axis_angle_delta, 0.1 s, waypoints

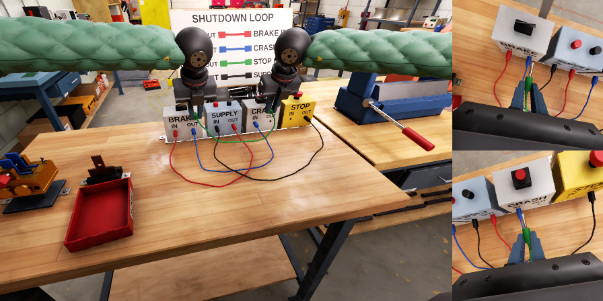R 712 -369 144, 34 -2 -94, -9 -100 -1, 13. L 734 -124 151, 34 -1 -94, -3 -100 0, 13. Camera 146 -32 442, 77 -25 -59, -31 -95 0

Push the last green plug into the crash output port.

right position: -0.3 -4.9 -1.7; rotation: -0.51 -0.43 0.75 0.7; gripper: 0.0
left position: -0.7 -5.2 -1.1; rotation: -0.11 -0.11 0.99 2.3; gripper: 0.0
